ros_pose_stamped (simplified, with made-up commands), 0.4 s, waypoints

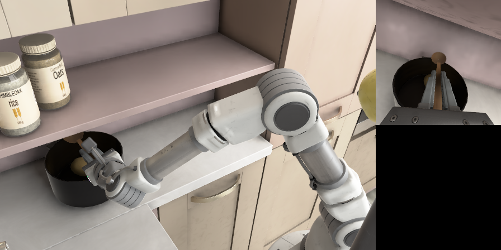R 498 414 1032, 96 3 -29, 9 -97 20, 12. Camera -182 554 1597, 67 -44 -60, -54 -84 1
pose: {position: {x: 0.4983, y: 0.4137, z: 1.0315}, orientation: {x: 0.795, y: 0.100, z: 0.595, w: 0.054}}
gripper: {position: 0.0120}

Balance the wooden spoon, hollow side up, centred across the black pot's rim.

pose: {position: {x: 0.5107, y: 0.4236, z: 1.0260}, orientation: {x: 0.787, y: 0.214, z: 0.574, w: 0.070}}
gripper: {position: 0.0001}
